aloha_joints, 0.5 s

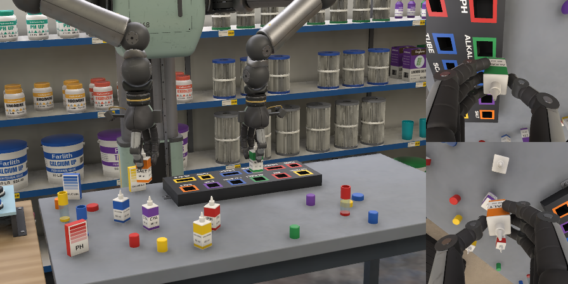R joints 97 31 -117 100 -66 2 10, 502 -166 176, 1 1 -100, -85 53 -1, 27, tips 0 -20 145, 23 16 145, 0 24 147, -23 19 146. L joints 94 39 -125 117 -59 -10 -18, 400 194 123, 0 -1 -100, 100 -5 0, 27, tips 0 21 145, 23 -19 147, 0 -24 147, -23 -17 146. Torso joints 912. Base. Camera 1972 -481 608, -91 32 -25, 33 94 -3
[1.648, 0.677, -2.174, 2.050, -1.036, -0.180, -0.317, 0.22, 0.000, 0.021, 0.145, 0.023, -0.019, 0.147, 0.000, -0.024, 0.147, -0.023, -0.017, 0.146, 1.698, 0.546, -2.042, 1.752, -1.147, 0.035, 0.173, 0.21, 0.000, -0.020, 0.145, 0.023, 0.016, 0.145, 0.000, 0.024, 0.147, -0.023, 0.019, 0.146, 0.912, 0.000, 0.000, 0.000]

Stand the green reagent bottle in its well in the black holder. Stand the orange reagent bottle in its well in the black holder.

[1.584, 0.756, -2.172, 2.093, -1.039, -0.267, -0.316, 0.10, 0.000, 0.017, 0.144, 0.023, -0.021, 0.147, 0.000, -0.017, 0.145, -0.023, -0.018, 0.146, 1.675, 0.317, -2.007, 1.932, -1.151, -0.043, 0.147, 0.10, 0.000, -0.013, 0.142, 0.023, 0.017, 0.145, 0.000, 0.013, 0.144, -0.023, 0.018, 0.146, 0.913, 0.000, 0.000, 0.000]
